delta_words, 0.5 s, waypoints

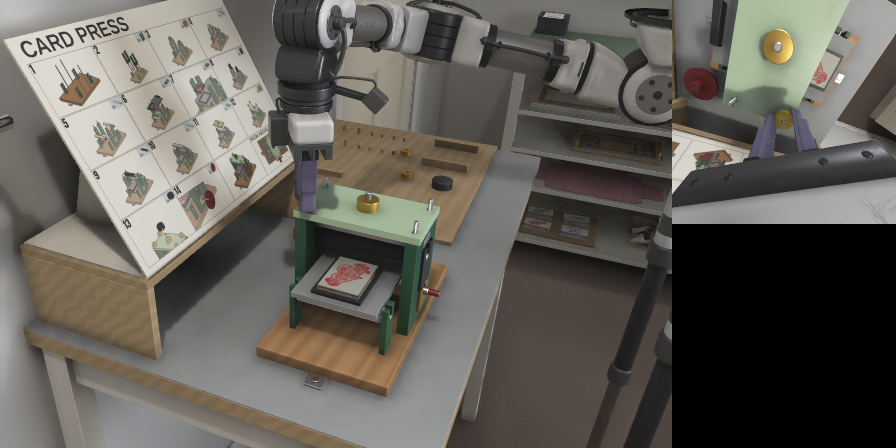R -27 366 734, 0 100 -1, 20 -1 -98, 24. Base. Camera 550, 2 48 88, 100 -4 0

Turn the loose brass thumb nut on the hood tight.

R right 0 cw 65 tipright 1 close 12 B500500500
